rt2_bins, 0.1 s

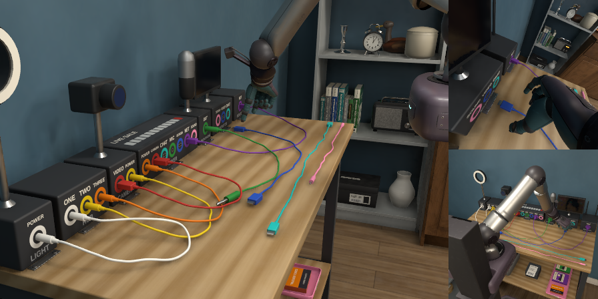R 585 -281 858, 31 -2 -95, -5 -100 0, 47, tips 15 2 126, 15 86 121, 6 43 74, -10 40 66, -22 39 59. Base. Camera 184 998 1196, 33 -89 -32, -94 -35 0

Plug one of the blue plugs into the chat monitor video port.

0 129 128 122 129 133 126 151 128 130 125 128 126 128 128 128 128 128 128 128 128 128 128 128 128 128
